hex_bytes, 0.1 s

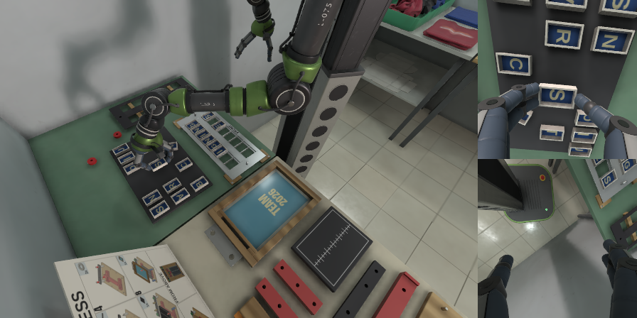R 82 497 902, -21 98 -4, -96 -22 -19, 126, tips 0 -75 146, 12 74 147, -12 74 147. L -258 627 433, -1 100 2, -77 1 -64, 49, tips 0 33 145, 12 -33 146, -12 -33 146. Base. Camera 1534, 3 81 59, 100 -4 0

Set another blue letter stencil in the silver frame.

80080080080080080000080080080080080080080080080079A6938078127D3802BA6800800800800800800800800800800800800
